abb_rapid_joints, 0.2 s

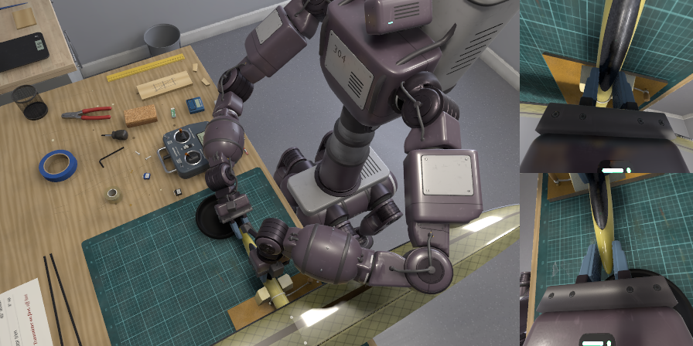R joints 51 13 -57 75 -95 43 -45, 556 183 47, 0 85 -53, 100 0 -1, 21. L joints 43 62 -50 106 -121 88 -42, 554 327 72, 12 15 -98, -99 2 -12, 24. Torso joints 299. Camera 742 606 1124, -26 -46 -85, -89 46 2
T_ROB_R: MoveAbsJ [50.9,12.7,-56.7,74.9,-95.1,43.2,-45.4], vmax, fine, tool0;
T_ROB_R: g_MoveTo 21.1;
T_ROB_L: MoveAbsJ [43.4,62.0,-50.5,105.7,-120.5,88.3,-42.0], vmax, fine, tool0;
T_ROB_L: g_MoveTo 24.4;
Set_torso [299.5];

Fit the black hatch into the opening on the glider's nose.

T_ROB_R: MoveAbsJ [51.0,12.6,-56.6,74.7,-95.0,43.2,-45.6], vmax, fine, tool0;
T_ROB_R: g_MoveTo 16.2;
T_ROB_L: MoveAbsJ [42.9,61.8,-50.5,105.2,-120.5,87.3,-42.6], vmax, fine, tool0;
T_ROB_L: g_MoveTo 20.6;
